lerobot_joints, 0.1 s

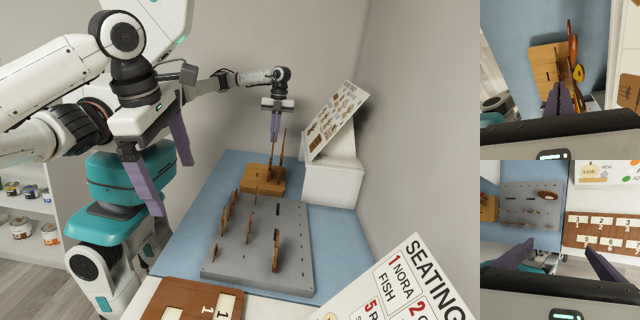R joints 133 83 -92 125 -57 102 -129, 314 -294 280, 17 26 -95, 3 -97 -25, 128. L joints 105 75 -92 99 -79 99 -60, 425 403 165, 1 -10 -99, 100 6 1, 3. Torso joints 381. Base. Camera 529 -724 531, -19 90 -39, 97 24 7
{"right_j1.pos": 133.4, "right_j2.pos": 82.9, "right_j3.pos": -91.9, "right_j4.pos": 125.0, "right_j5.pos": -57.3, "right_j6.pos": 101.6, "right_j7.pos": -129.3, "right_grip.pos": 100, "left_j1.pos": 105.0, "left_j2.pos": 74.7, "left_j3.pos": -91.5, "left_j4.pos": 99.1, "left_j5.pos": -79.0, "left_j6.pos": 99.0, "left_j7.pos": -60.5, "left_grip.pos": 3, "t1.pos": 380.9, "forward.pos": 0.0, "left.pos": 0.0, "turn_left.pos": 0.0}

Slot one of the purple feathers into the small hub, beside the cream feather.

{"right_j1.pos": 133.4, "right_j2.pos": 82.8, "right_j3.pos": -91.9, "right_j4.pos": 125.0, "right_j5.pos": -57.3, "right_j6.pos": 101.6, "right_j7.pos": -129.3, "right_grip.pos": 100, "left_j1.pos": 104.0, "left_j2.pos": 75.2, "left_j3.pos": -91.8, "left_j4.pos": 98.8, "left_j5.pos": -79.1, "left_j6.pos": 98.0, "left_j7.pos": -61.4, "left_grip.pos": 0, "t1.pos": 380.9, "forward.pos": 0.1, "left.pos": -0.1, "turn_left.pos": 0.0}
